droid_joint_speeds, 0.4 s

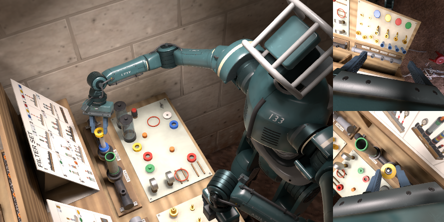R joints 47 57 -38 71 -96 79 -50, 546 -423 212, 27 32 -91, 78 -63 0, 39. L joints 113 50 -94 111 109 -97 62, 406 199 413, 0 0 -100, 0 100 0, 110. Torso joints 488. Base. Camera 721 586 1530, -27 -57 -78, -88 48 -5

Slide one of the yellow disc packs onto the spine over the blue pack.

[-0.11, -0.08, -0.03, -0.13, -0.02, -0.16, -0.11, 0.67, 0.00, 0.00, 0.00, 0.00, 0.00, 0.00, 0.00, 0.00, 0.000, 0.000, 0.000, 0.000]
